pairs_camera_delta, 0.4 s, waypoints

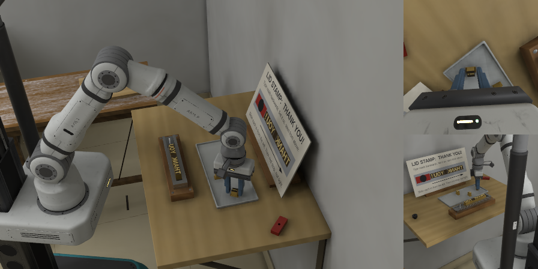R 99 167 1680, 5 77 64, -94 -18 29, 28. Camera 1242, -5 -76 -64

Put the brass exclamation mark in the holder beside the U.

position x=+0 y=+0 z=+0 grip=-28
